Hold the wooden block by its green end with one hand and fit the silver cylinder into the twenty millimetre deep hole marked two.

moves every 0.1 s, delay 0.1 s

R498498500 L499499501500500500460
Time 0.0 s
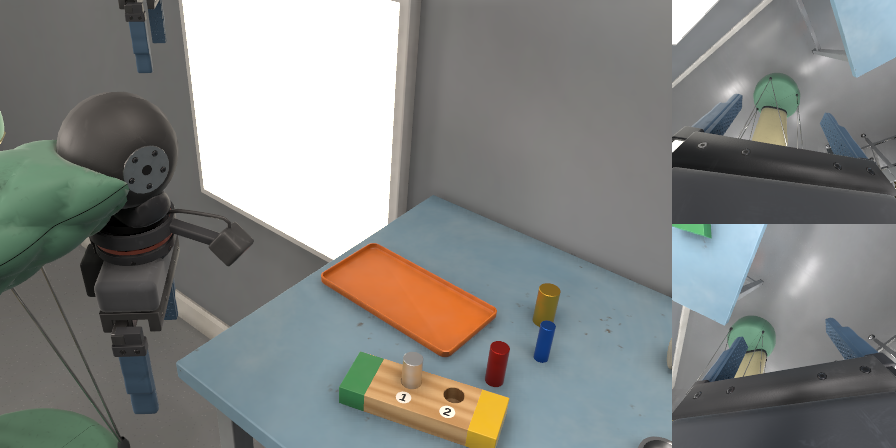C533 R458617368500600500505500400110e361589293 L432590496500600500505500400110e425486612

R500499503500500499500e505500501 L504500497
R504501507499501497500e507496500 L511501492500500499500
R509503512499503495500e513505503 L523503483
R515505517499505493500e520519507 L536505473500500498500
R519507521499505491500e524534511 L544507467500500498500
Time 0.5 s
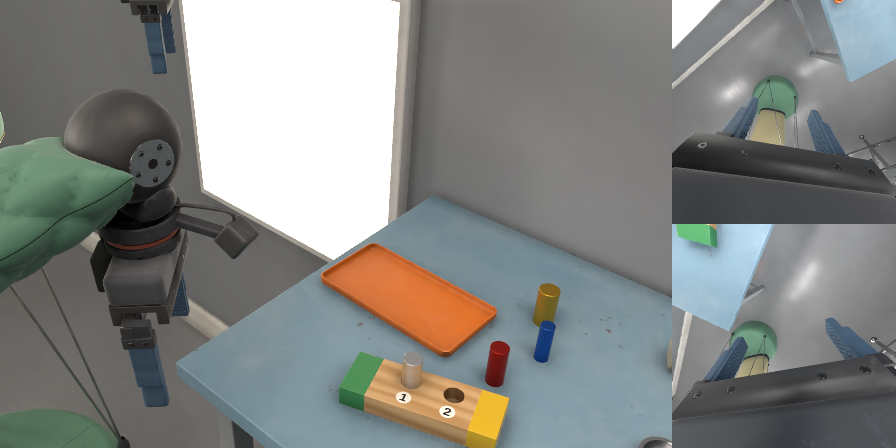C533 R461618372504600499502499400110e363587293 L439592490501600500505500400070e429487607

R520508523498505490500e526528511 L546508465500500498500
R519508523498505491500e525525511 L544508466500500497500
R518507524498505490500e524529513 L544509466
R517509523499505491500e523534516 L542509467499500497500
R518511523498505491500 L543510465499500497500
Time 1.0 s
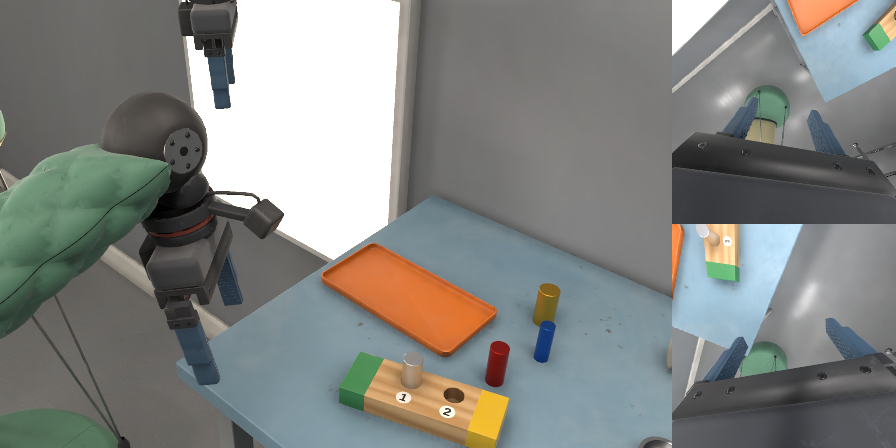C533 R471623383520598495493496400110e374600298 L463597472504600501505501400070e442490589

R519511522498505490500 L544511464499500497500
R519512521498505490500 L543513464500500497500e523520457
R518512520499505491500 L542514465500500497500e521520456
R517512521499505491500 L541514464499500497500e520523456
R516512520498505490500 L540516465499501497500e520527457
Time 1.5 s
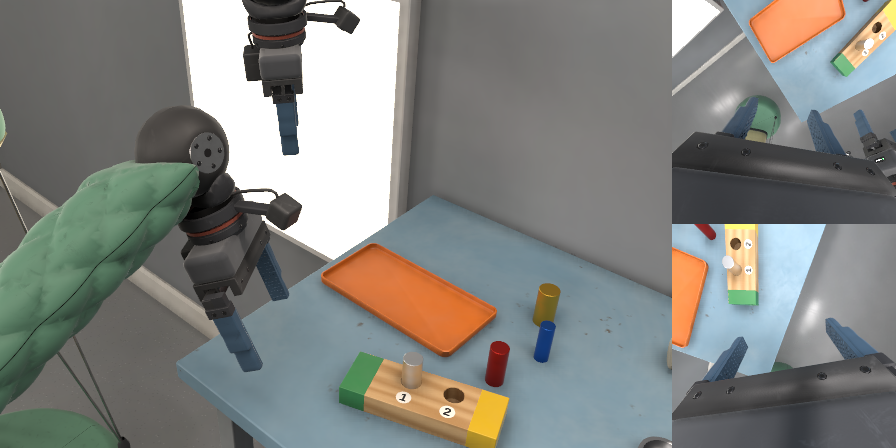C533 R482630393534593489483495402110e385615307 L486604453507600501505501400070e452499569

R517514521498505490500 L540518464e519529455
R517514520498505491500 L539520464500500497500e518531454
R516516519498505491500 L538522464500500496500e517534453
R515516518498505490500 L536525464e515537453
R515517518498505490500e510519516 L534529464499500497500e513539452
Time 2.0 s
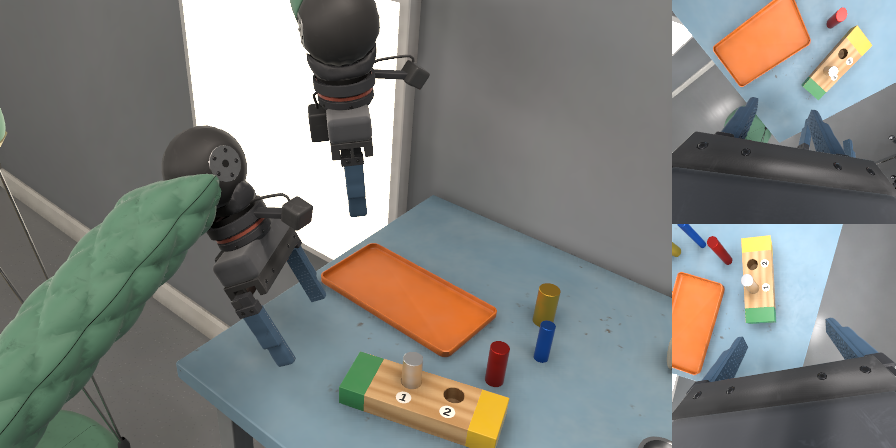C533 R491638403548586482473495404110e392628316 L507615434511599501505501400070e461511548

R515517518498505491500e513508510 L530532465499500497500
R515517518498504491500e513507511 L526535466499500496500
R514517517498504491500 L520540468
R513519517499505491500e509515515 L514544471500500497500
R511516514499505491500e509508511 L507541477500500497500
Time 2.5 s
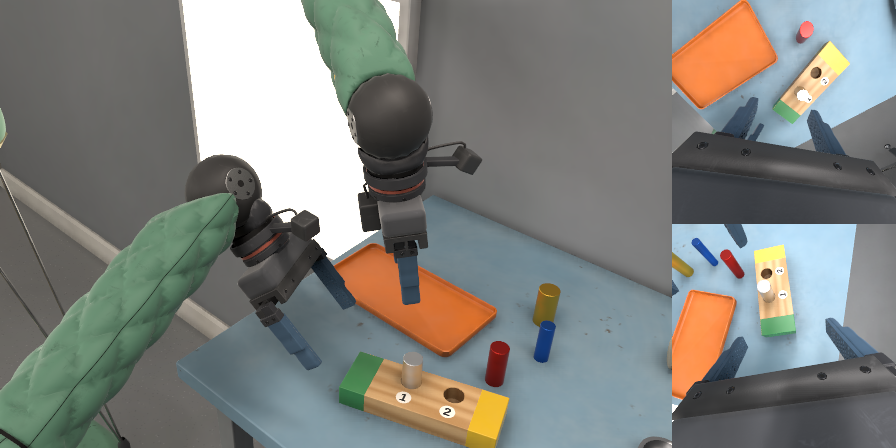C533 R499648412559577475464498407110e398635324 L522634416514599501505500400070e465528526

R509513511499503493500e514491502 L501534483
R505508508499502495500e515480495 L498523490
R502503504e511481494 L498511496e502524491
Re505491497 L498503500e503520496
L498501501500500499500e501516497
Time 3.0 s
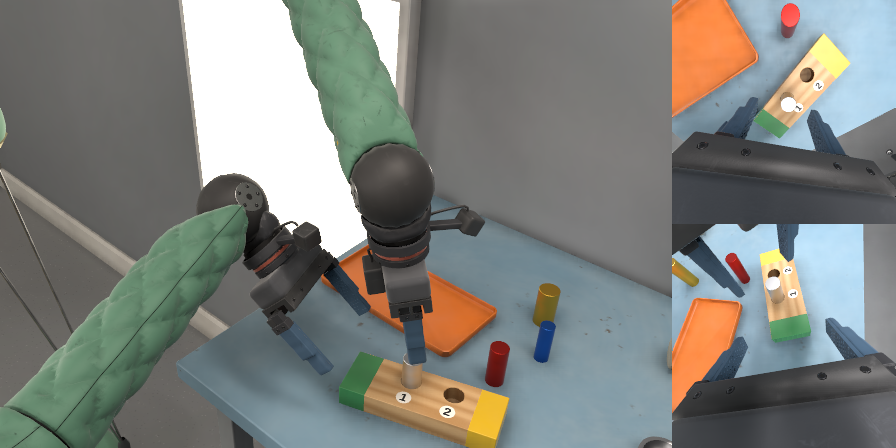C533 R503654416565571471459500409110e404631325 L523648410517599501505500400070e466540516

hold
L498498500
hold
hold
hold
R498497502 L498496502
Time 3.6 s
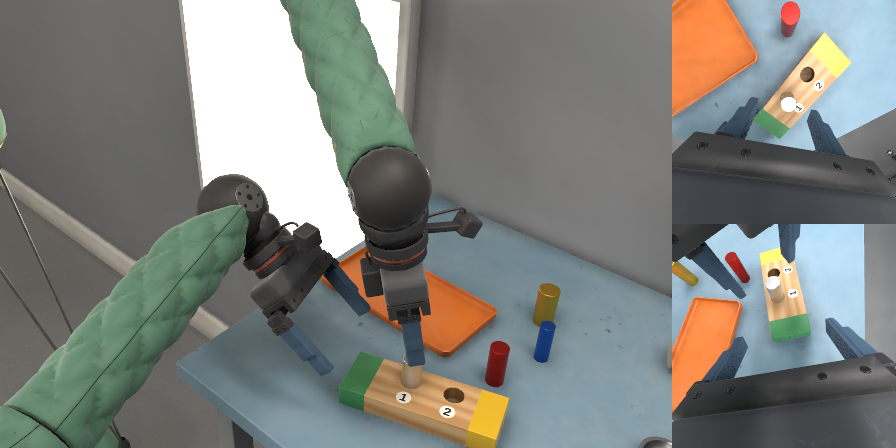C533 R503654415564571471459500409110e405630324 L523648410517598501505500400070e466542516

R498496502 L498496503
R498497502
hold
hold
R504509495e499494496 L500508497
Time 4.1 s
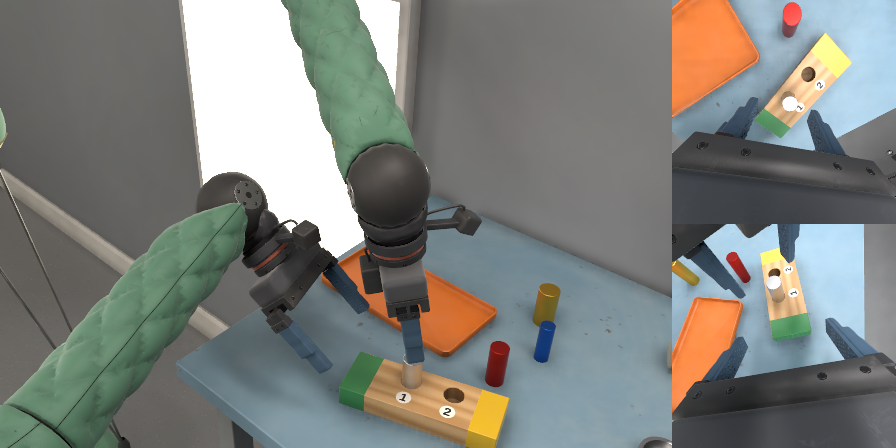C533 R503654416564571471459500409110e405630324 L522647410517598501505500400070e466541517

R509521490e500487492 L502519494
R514530488e504481491 L503529494499501500500e503544490
R515533490e509479493 L504531498e504549495
R511522494e509485497 L503522502e502536496
R505510498e505492499 L500510502
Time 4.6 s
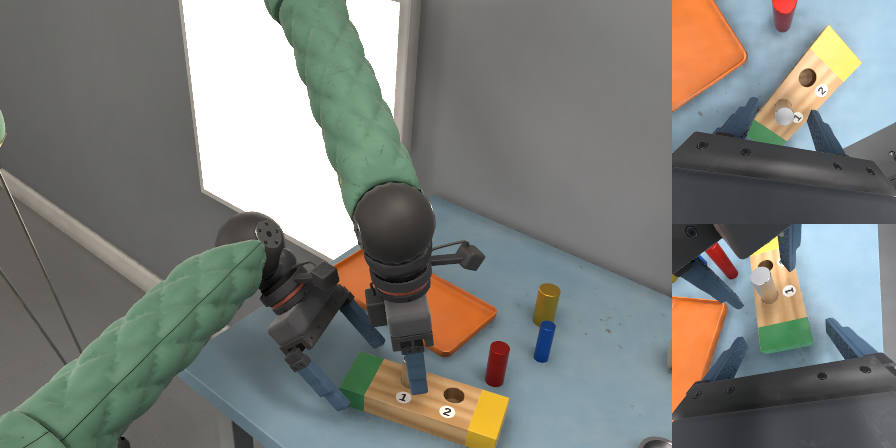C533 R509667411564571471459500409110e406623321 L524660408517599500504500400070e467553515

R500501500e502498500 L498501501
hold
hold
hold
hold
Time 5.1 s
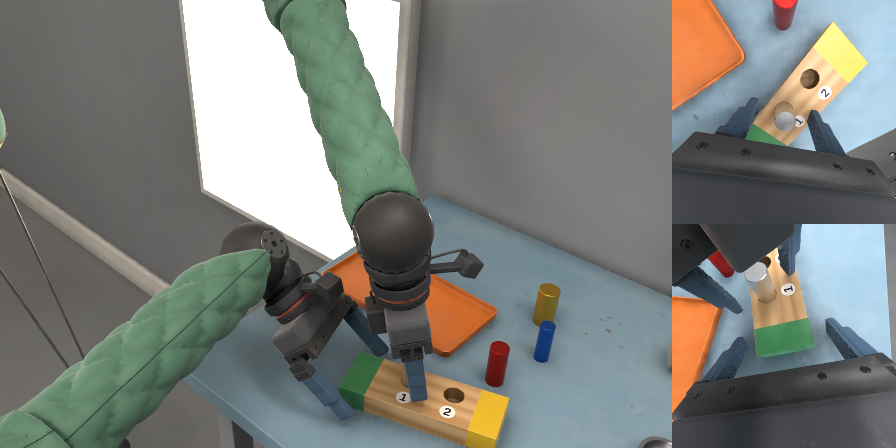C533 R509668410565571471459500409110e407621320 L524661408517598500504499400070e468555515

hold
R499498501499500499460 L499498501500500500460
R499498501499500499460 L498497501500500500460
R499498501500500500460 L498497501500500500460
R499498501500500500460 L499498501500500499460
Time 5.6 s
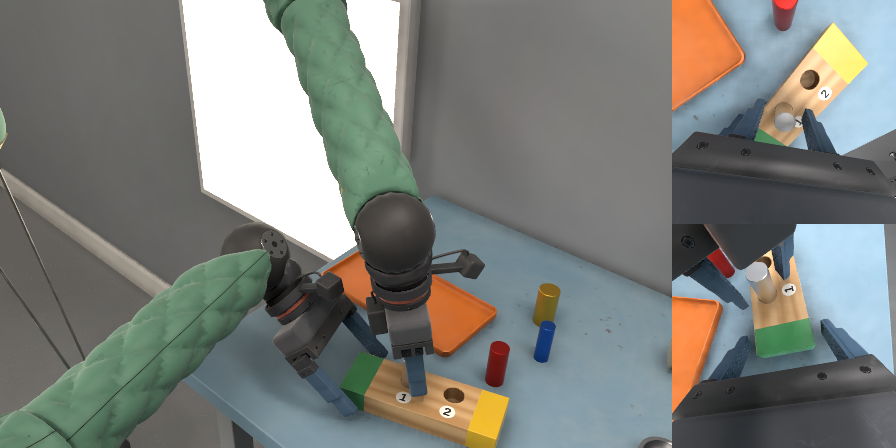C533 R510668411565570471459499409087e407621321 L524661408517599500504499400042e468555515

R499498501500500500460 L499499501500500499468
R499498501500500500490
R499498501500500500490
R499498501500500500490
L499497502
L499494502
L499489501
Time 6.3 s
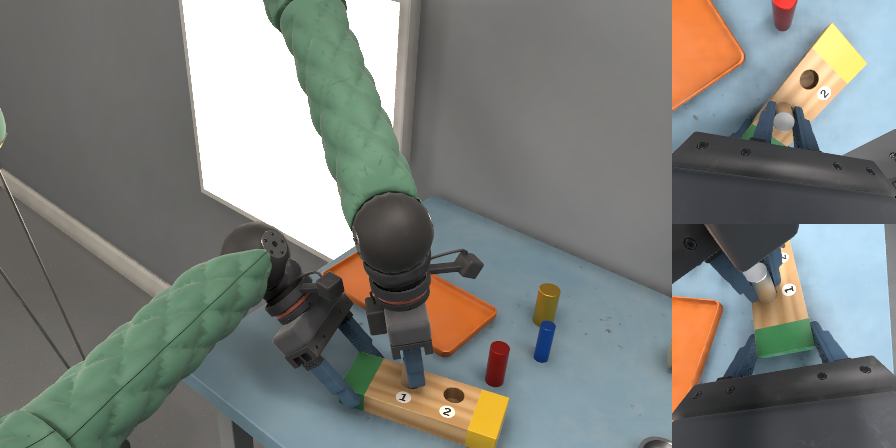C533 R510668411565570471460500409070e407621321 L524661408518598500504499400024e468555515

L499482501
L500480500
L504481499
L510487496
L517492493
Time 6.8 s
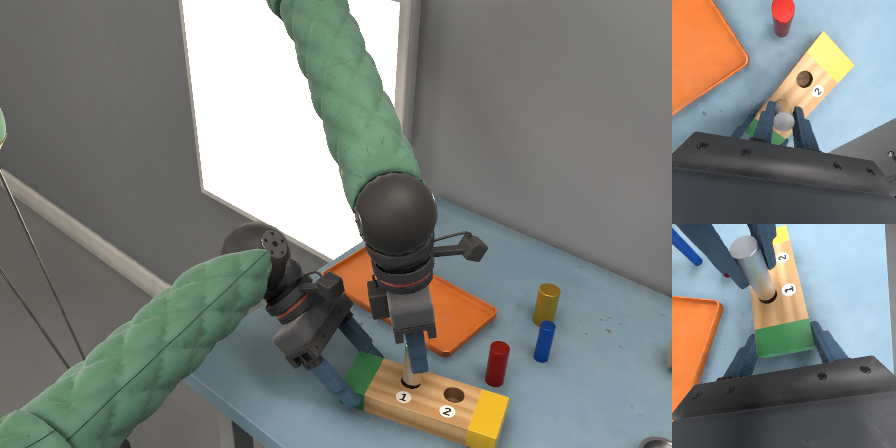C533 R510668411565571471460500409070e407621320 L525654408518598500504500400024e467551516

L520497491
L522499491
L518499492
L512500495
L505499499
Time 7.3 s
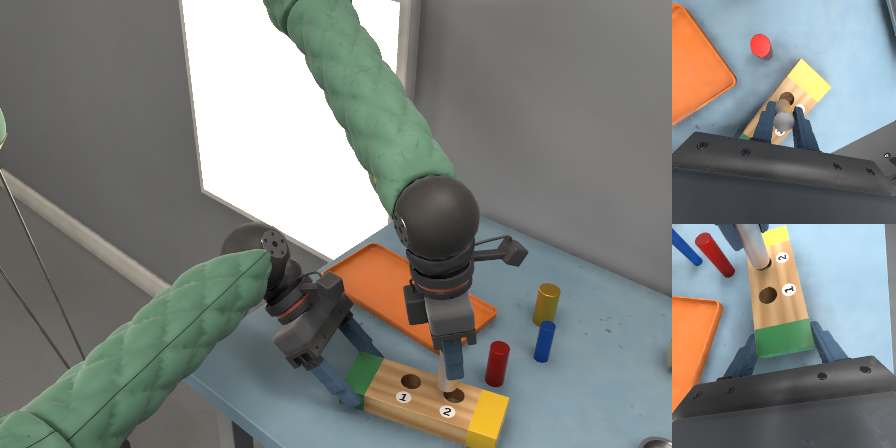C533 R510668411565570471460500409070e407621320 L536653403517598500504500400024e466557508

L501499500
L499499501
hold
hold
hold
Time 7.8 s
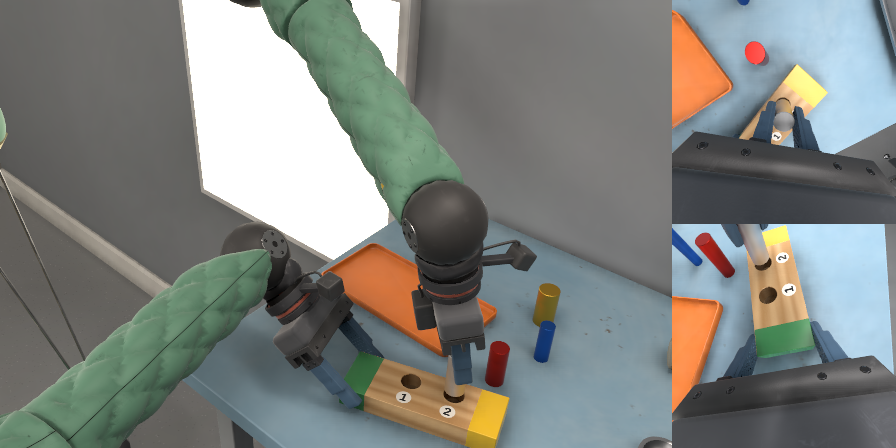C533 R510668411565570471460500409070e407621320 L537654402518598500504500400024e466558507

L499499501
L499501500
L498503500
L498504501
L499503502
L499503502
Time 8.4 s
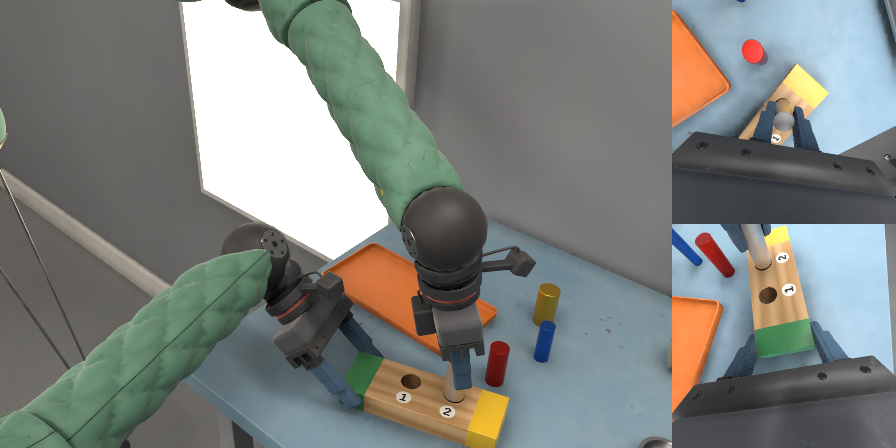C533 R510668411565570471460500409070e407621320 L537656402518598500504500400024e465560506

L498503501
L498504501
L499504501
L499503501
L499503501
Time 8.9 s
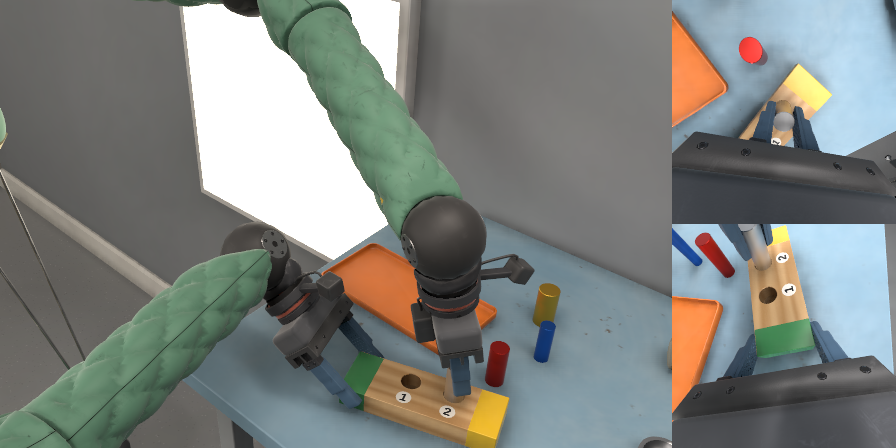C533 R510668411565570471460500409070e407621321 L537659402518598500504500400024e465562506

L498503501
L498503501
L499503501
L499502501
hold
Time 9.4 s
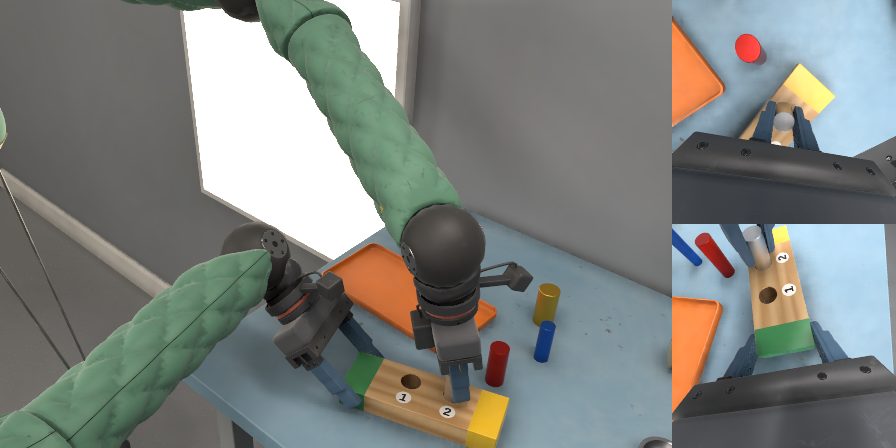C533 R510668411565570471459500409070e407621321 L537661402518598500504500400024e465563505

hold
L498498501
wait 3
R499498501500500500530 L499498502500500500534
hold
hold
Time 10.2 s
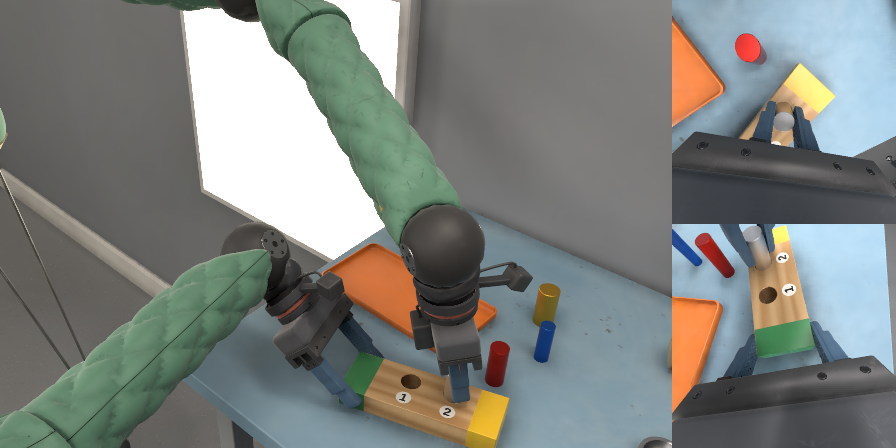C533 R510668411565570471459500409070e407621321 L537661402518598501504500400024e465563505

L498498501
hold
hold
R497496502 L498496501
R494489503 L494490501
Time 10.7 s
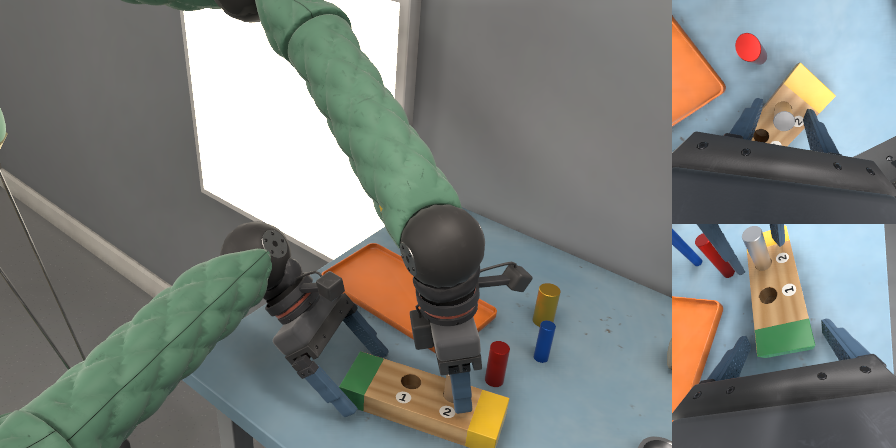C533 R510668411565571471459500409100e407621321 L537661402518598501504500400058e465563505

R490478505 L488480501
R483466508 L482467501
R478458511 L476457500
R475455512 L473454500
R478460511 L475460500
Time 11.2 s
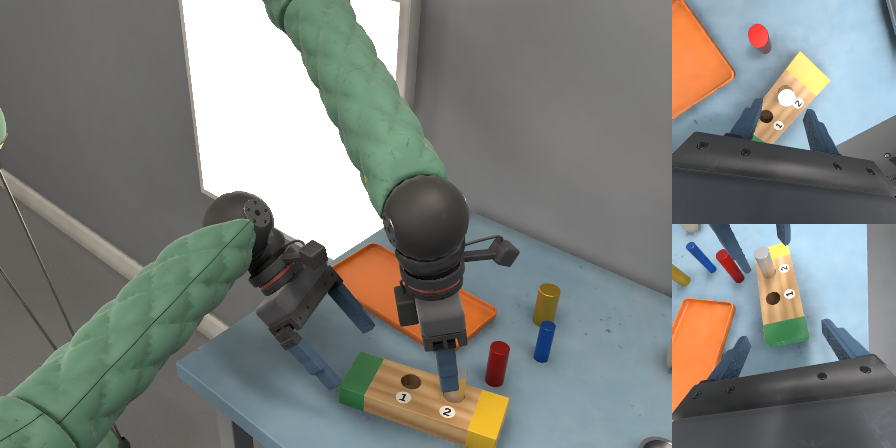C533 R504656413565570471459500409100e408617319 L531650402518598500504500400058e466553510

R486474507 L484474500
R493486504 L491486500
R497495502 L497495501
hold
hold
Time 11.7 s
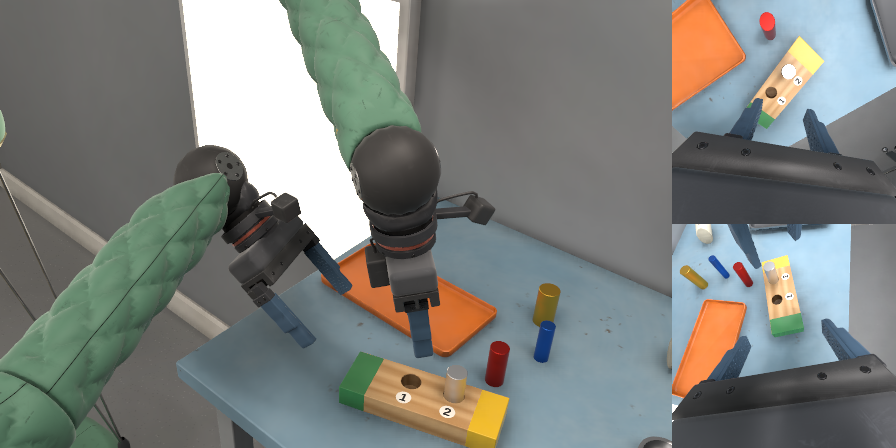C533 R497645416565571471459500409100e410614319 L524638401518598501504500400058e466544513

hold
hold
R499498501
hold
hold
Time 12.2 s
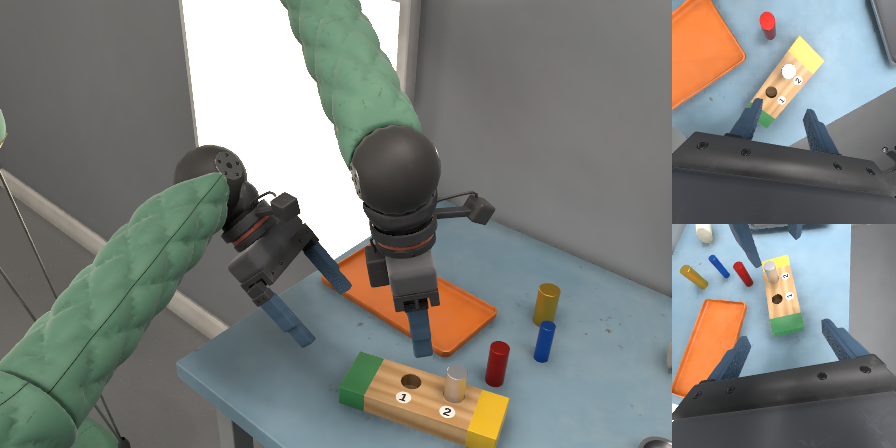C533 R497645416565571471459500409100e410615319 L524638402518598501504500400058e466544513

hold
hold
hold
hold
hold
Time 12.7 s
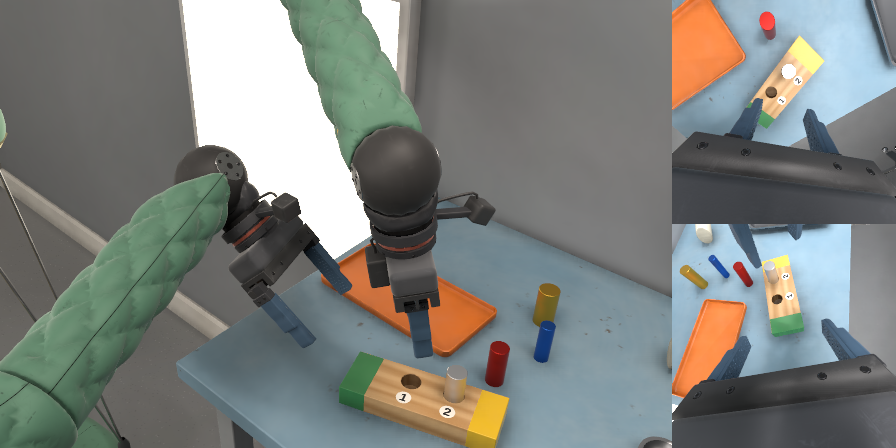C533 R497645416565571471459500409100e410615319 L524638401518598501504500400058e466544513

hold
hold
hold
hold
hold
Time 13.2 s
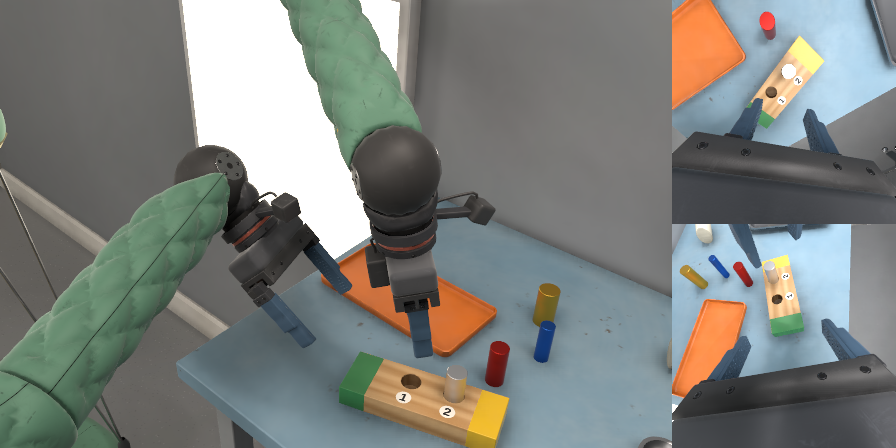C533 R497645416565571471459500409100e410615319 L524638401518598501504500400058e466544513

done
